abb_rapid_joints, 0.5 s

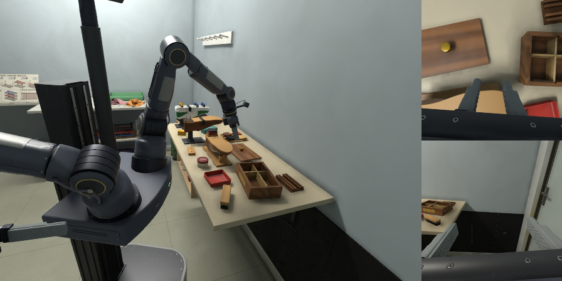R joints -17 -61 -77 107 19 75 68, 174 -480 1091, 91 42 -7, 42 -89 16, 110. L joints -52 37 -88 112 37 42 -40, 443 342 981, 30 8 -95, 22 -98 -1, 35. Torso joints 502. Base. Camera 418 -653 1358, -10 92 -38, 99 12 5
T_ROB_R: MoveAbsJ [-16.8,-60.6,-77.1,107.5,18.8,74.6,67.8], vmax, fine, tool0;
T_ROB_R: g_MoveTo 110.0;
T_ROB_L: MoveAbsJ [-51.8,37.1,-88.3,111.6,37.5,41.8,-40.1], vmax, fine, tool0;
T_ROB_L: g_MoveTo 34.9;
Set_torso [502.2];
Set_base [0.0,0.0,0.0];

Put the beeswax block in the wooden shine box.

T_ROB_R: MoveAbsJ [-16.8,-60.6,-77.1,107.5,18.7,74.5,67.8], vmax, fine, tool0;
T_ROB_L: MoveAbsJ [-44.5,26.9,-97.8,106.4,27.8,51.2,-51.6], vmax, fine, tool0;
T_ROB_L: g_MoveTo 41.9;
